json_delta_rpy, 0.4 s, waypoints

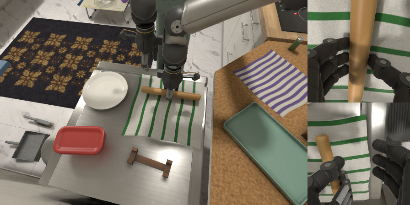R 391 -88 961, 0 1 -100, -100 7 0, 40, tips 0 -30 145, 23 28 146, 0 28 146, -23 28 146. L 477 13 884, -1 1 -100, 100 -7 -1, 21, tips 0 20 143, 23 -19 146, 0 -19 146, -23 -19 146. Camera 849 3 1465, -48 -8 -88, -12 99 -2

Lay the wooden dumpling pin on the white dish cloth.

{"right": {"position": {"x": -0.4, "y": 0.0, "z": 0.2}, "thumb": {"thumb_x": 0.0, "thumb_y": 0.1, "thumb_z": 0.1}, "index": {"index_x": 0.0, "index_y": -0.5, "index_z": 0.3}, "middle": {"middle_x": 0.0, "middle_y": -0.5, "middle_z": 0.3}, "ring": {"ring_x": 0.0, "ring_y": -0.5, "ring_z": 0.3}}, "left": {"position": {"x": -1.1, "y": -0.6, "z": -14.4}, "rotation": {"roll": 0.0, "pitch": -0.1, "yaw": 0.0}, "grip": 0.05, "thumb": {"thumb_x": 0.0, "thumb_y": -26.2, "thumb_z": -12.8}, "index": {"index_x": 0.0, "index_y": 16.6, "index_z": -6.0}, "middle": {"middle_x": 0.0, "middle_y": 16.6, "middle_z": -6.0}, "ring": {"ring_x": 0.0, "ring_y": 16.6, "ring_z": -6.0}}}
